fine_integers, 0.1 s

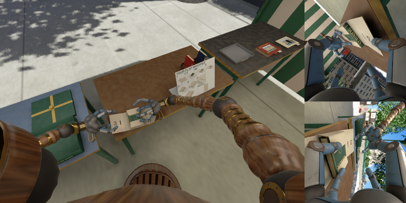R 553 156 91, -37 91 -19, 60 39 70, 116, tips 0 -68 179, 67 0 178, 0 67 179, -66 1 179. L 472 341 114, 56 -68 -48, -30 38 -88, 134, tips 0 78 179, 76 0 179, 0 -75 179, -76 0 179. Base. Camera 103 10 949, 55 5 -84, 9 -100 0
55347,15589,9074,-3940,-19581,-13726,11570,0,-6809,17868,6724,-4,17840,0,6721,17860,-6643,72,17879,47184,34074,11359,-8187,23020,-13565,13357,0,7801,17856,7624,-42,17865,-1,-7516,17921,-7621,15,17859,0,0,0

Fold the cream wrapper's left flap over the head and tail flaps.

55264,15622,8594,-4074,-19489,-13598,11724,0,-6973,17878,6812,-4,17823,0,6747,17844,-8511,-933,17781,48020,32800,13771,-8546,22840,-13834,13064,0,7409,17859,7588,-43,17864,-1,-7548,17922,-7636,55,17881,2,-4,0
